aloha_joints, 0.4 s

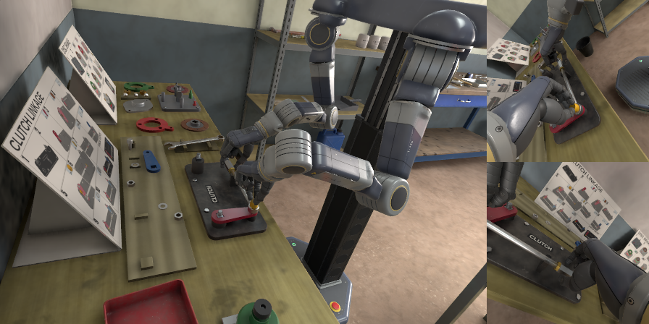R joints 44 -16 -77 105 -46 -55 38, 431 -15 45, 30 0 -95, 95 -2 30, 15, tips 15 26 125, 15 67 126, 6 43 74, -10 40 66, -21 39 59. L joints 42 30 -39 87 61 -105 -77, 434 181 74, 1 -4 -100, 1 100 -4, 3, tips 15 -38 124, 24 -56 125, 6 -56 125, -10 -40 66, -22 -40 59. Torso joints 659. Base. Camera 741 694 527, -38 -77 -51, -92 36 15
[0.727, 0.526, -0.680, 1.526, 1.056, -1.839, -1.352, 0.03, 0.015, -0.038, 0.124, 0.024, -0.056, 0.125, 0.006, -0.056, 0.125, -0.010, -0.040, 0.066, -0.022, -0.040, 0.059, 0.770, -0.271, -1.343, 1.831, -0.795, -0.955, 0.656, 0.15, 0.015, 0.026, 0.125, 0.015, 0.067, 0.126, 0.006, 0.043, 0.074, -0.010, 0.040, 0.066, -0.021, 0.039, 0.059, 0.659, 0.000, 0.000, 0.000]

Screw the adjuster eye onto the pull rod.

[0.727, 0.519, -0.689, 1.502, 1.038, -1.831, -1.365, 0.11, 0.015, -0.038, 0.124, 0.023, -0.055, 0.126, 0.006, -0.070, 0.131, -0.010, -0.040, 0.066, -0.021, -0.040, 0.059, 1.367, -0.406, -1.767, 1.798, -0.625, -1.208, 0.321, 0.14, 0.015, 0.027, 0.124, 0.015, 0.068, 0.125, 0.006, 0.044, 0.074, -0.010, 0.041, 0.065, -0.022, 0.039, 0.059, 0.658, 0.000, 0.000, 0.000]
